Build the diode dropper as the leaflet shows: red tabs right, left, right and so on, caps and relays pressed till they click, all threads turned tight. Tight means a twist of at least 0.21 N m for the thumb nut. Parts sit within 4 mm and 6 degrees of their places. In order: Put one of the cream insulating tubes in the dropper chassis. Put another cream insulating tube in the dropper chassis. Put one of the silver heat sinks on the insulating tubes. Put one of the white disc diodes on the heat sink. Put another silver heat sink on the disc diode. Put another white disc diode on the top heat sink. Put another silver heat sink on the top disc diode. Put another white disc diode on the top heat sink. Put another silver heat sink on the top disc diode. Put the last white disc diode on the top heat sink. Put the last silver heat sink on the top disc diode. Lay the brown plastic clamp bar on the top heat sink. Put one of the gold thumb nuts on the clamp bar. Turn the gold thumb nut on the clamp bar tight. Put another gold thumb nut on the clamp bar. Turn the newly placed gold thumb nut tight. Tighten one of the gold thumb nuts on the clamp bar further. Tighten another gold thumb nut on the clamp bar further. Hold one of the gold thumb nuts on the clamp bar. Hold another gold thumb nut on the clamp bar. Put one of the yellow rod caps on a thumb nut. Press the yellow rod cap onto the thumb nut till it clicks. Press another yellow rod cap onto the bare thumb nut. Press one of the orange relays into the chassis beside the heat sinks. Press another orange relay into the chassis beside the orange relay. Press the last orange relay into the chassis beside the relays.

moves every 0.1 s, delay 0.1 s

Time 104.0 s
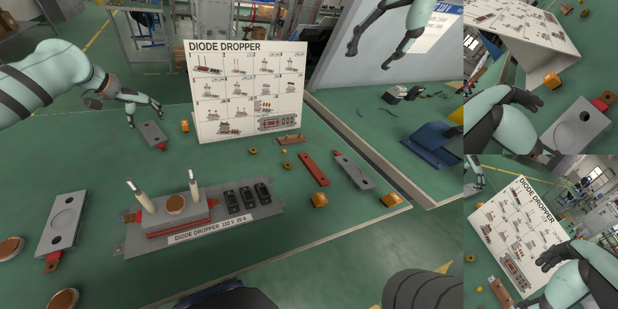C549 R564521328500600500452500588053t513506604i520572605m505572606e619521267 L439585349500600500423500436075t513504604i520417606m506417605e402547265

hold
L500498499
hold
L500499498
L500504498
L500509499
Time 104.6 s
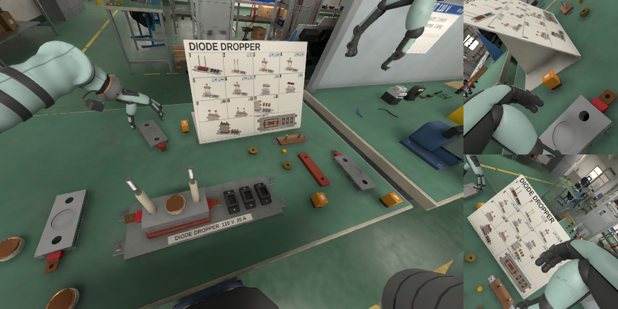C549 R564521328500600500452500588053t513506604i520572605m505572606e619521268 L439586349500600500423500436075t513504604i520417606m506417605e402548265

L500514499
L500518499
L500517498
L500514498
L499510498e503503503
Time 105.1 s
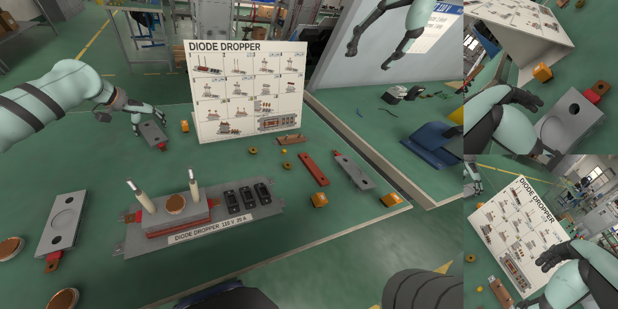C549 R564521328500600500452500588053t513506604i520572605m505572606e619521267 L439594349500600500423500436075t513504604i520417606m506417605e402553265

L499505498e503501504
hold
L500499498500500500500
hold
hold
hold
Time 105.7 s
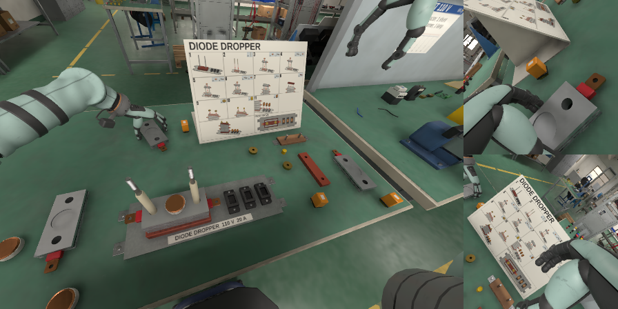C549 R564520328500600500452500588053t513506604i520572605m505572606e619521268 L439597349500600500423500436075t513504604i520417606m506417605e402553265

hold
L498498498
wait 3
Lt500495500i500504500m500505500
hold
Lt500495500i500504500m500505500
Lt500495500i500504500m500505500
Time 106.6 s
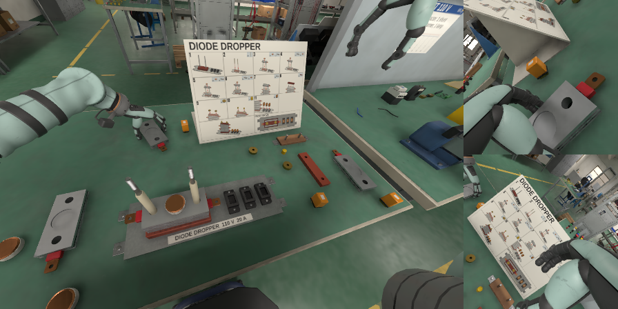C550 R564520328500600500452500588053t513506604i520572605m505572606e619521268 L439597349500600500423500436068t513501605i520420606m506420605e402553265

Lt500495500i500504500m500505500
Lt500495500i500504500m500505500
Lt500495500i500504500m500505500
Lt500495500i500504500m499500500
Lt500501500i500504500m500499500
Lt500494500i500502500m500503500
Lt501482499i499507500m500510499
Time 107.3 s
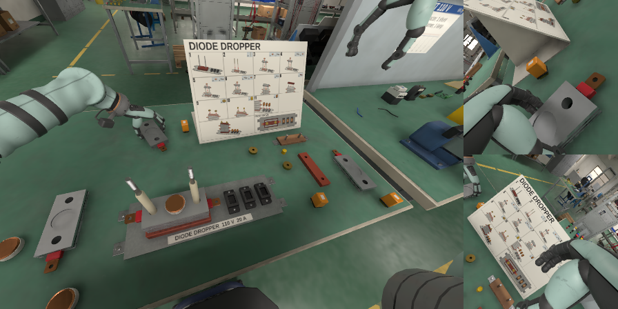C550 R564520328500600500452500588053t513506604i520572605m505572606e619521267 L439597349500600500423500436056t513495604i520426605m505425605e402553265

Lt502470495i499513499m500515497
Lt502469494i499515499m499515497
Lt502469494i499516499m499516497
L500495499t502469493
L500489499
L500479498m500516497
L499471497
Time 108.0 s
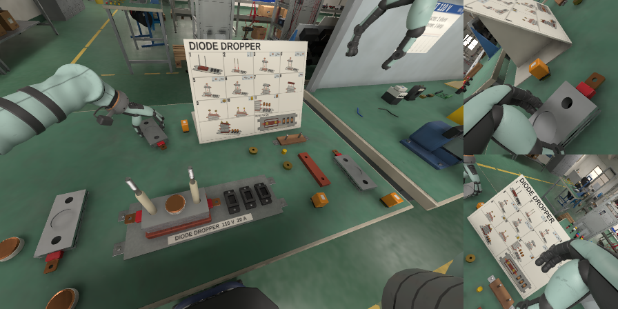C550 R564520328500600500452501588053t513506604i520572605m505572606e619521267 L439593349500600500423500436052t513492605i520427606m505427605e402551265

L500463498
L500458498
L500460498
L500468499
L500479499
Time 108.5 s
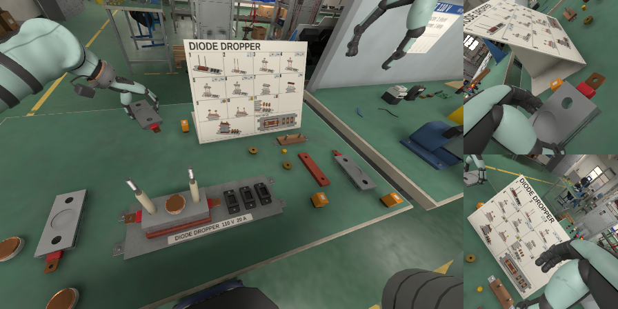C550 R564520328500600500452500588053t513506604i520572605m505572606e619521267 L439576349500600500423500436052t513492605i520427606m505427605e402544265

L500490498
hold
hold
hold
B493502500
B482505500
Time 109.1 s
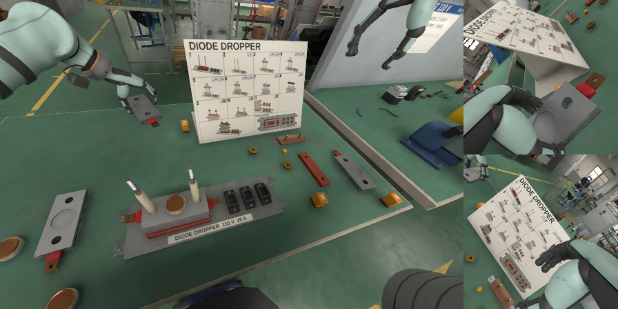C550 R564521327500600499452501588053t513506604i520572605m505572606e619521267 L439573349500600500423500436052t513492605i520427606m505427605e403541266

B469508500
B458511500
B450513500
B444515500
B442516500
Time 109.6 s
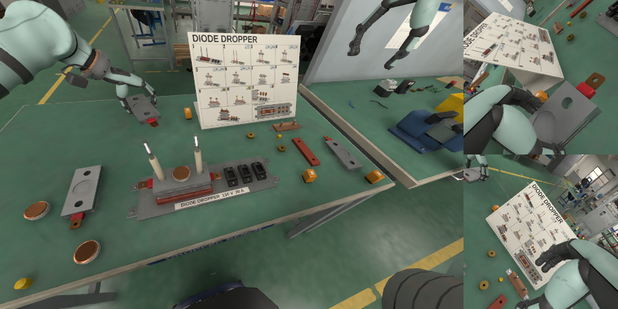C550 R564520327500600500452500588053t513506604i520572605m505572606e619521267 L439572349500600500423500436052t513492605i520427606m505427605e403541265

B442515500
B446514501
B452513501
B461511500
B472507500
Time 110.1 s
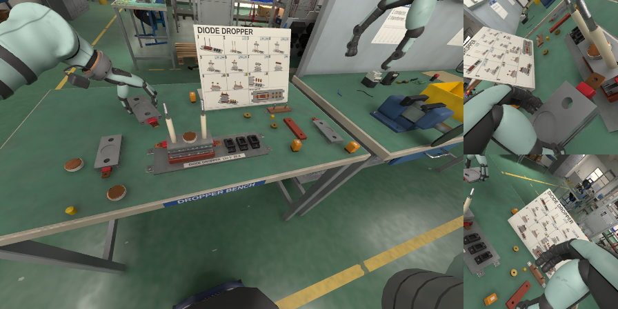C549 R564520328500600500452500588053t513506604i520572605m505572606e618521271 L439572350500600500423500436052t513492605i520427606m505427605e403541269

B485504500
hold
hold
hold
hold
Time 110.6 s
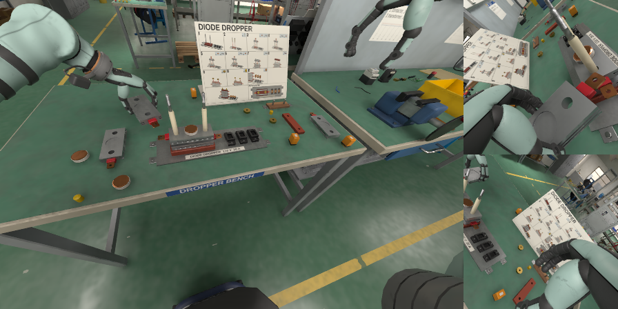C550 R564521328500600499452501588053t513506604i520572605m505572606e618520267 L439573349500600499423500436052t513492605i520427606m505427605e404541266

hold
hold
hold
hold
L500490499
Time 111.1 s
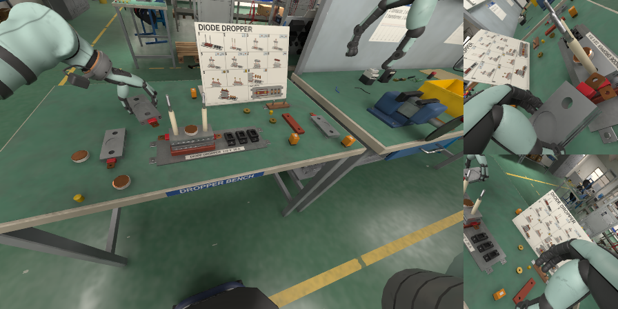C549 R564520328500600500452500588053t513506604i520572605m505572606e619521267 L439573349500600500423500436052t513492605i520427606m505427605e403541266

L501479499
L501469499
L501461498
L501453498500499500500
L502449497500497500500
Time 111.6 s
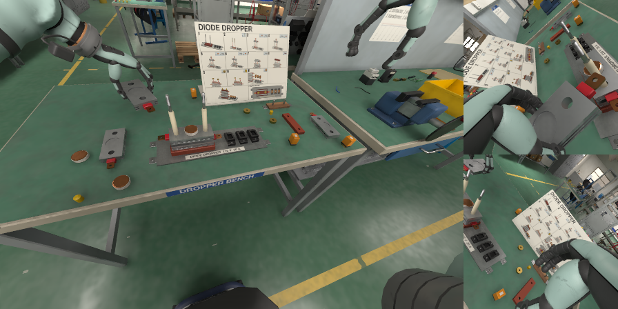C550 R564520327500600500452500588053t513506604i520572605m505572606e619521267 L439558350500600500423500436052t513492605i520427606m505427605e407535267

L509455495500492500500
L515465493500486500500
L517479492500483500500
L519491492501482500500e494488493
L519497493501482500500e495489492
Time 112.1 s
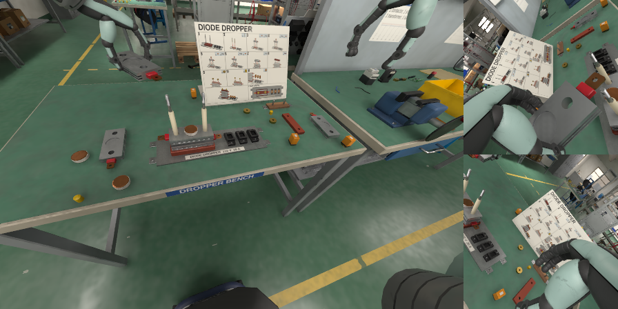C550 R564520328500600500452500588053t513506604i520572605m505572606e619521267 L446541348500600500439500421052t513492605i520427606m505427605e410523266

L519498492500482500500
L519498492500482499500
L519497492500482499500
L519497492500482500500
L519497493500482500500
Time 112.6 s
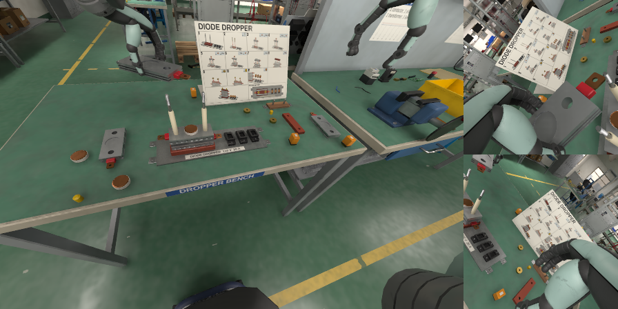C550 R564520327500600500452500588053t513506604i520572605m505572606e619521267 L457541344500600500471500404052t513492605i520427606m505427605e409516262

L519497493500482500500
L519498492500482500500
L518498492500482499500
L517497493500483500500
L516498494500485500500
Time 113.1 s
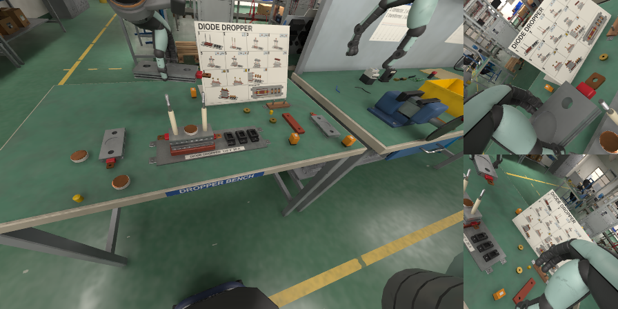C550 R564520327500600500452501588053t513506604i520572605m505572606e618521268 L467541341500600500505500400052t513492605i520427606m505427605e417508262

L514499494501486500500
L511500494501489500500
L509501495500491500500
L505505496500494500500
L503507497500497500500
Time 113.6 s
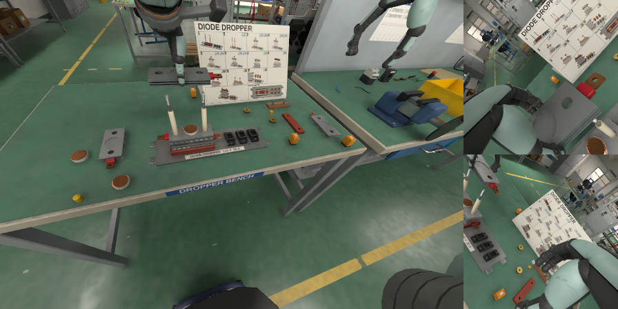C550 R564520327500600500452500588053t513506604i520572605m505572606e618521268 L474542339500600500527500404052t513492605i520427606m505427605e427503262

L501504498
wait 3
Lt502470493
hold
Lt501470493
hold
hold
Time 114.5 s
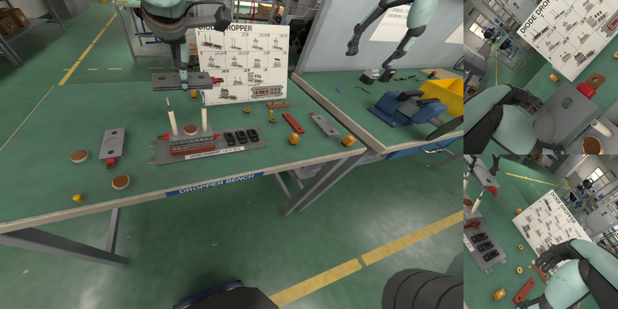C550 R564520327500600500452500588053t513506604i520572605m505572606e618521268 L475544339500600500529500404052t513492605i520427606m505427605e428504263

Lt501469493
hold
hold
hold
L499501498
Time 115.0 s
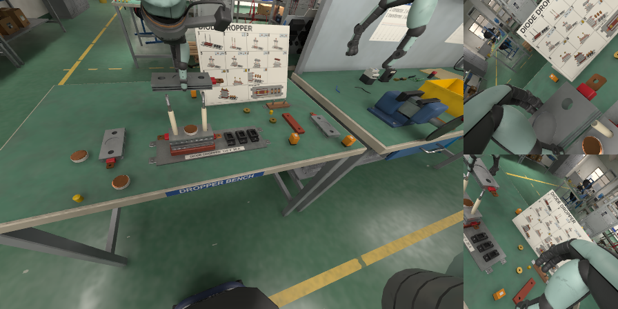C550 R564520327500600500452500588053t513506604i520572605m505572606e618521268 L475544339500600500529500404052t512492604i520427606m505427605e428504263

L500504497
L501505497501499499500
L501505498
L500505498
L499506498e501502502
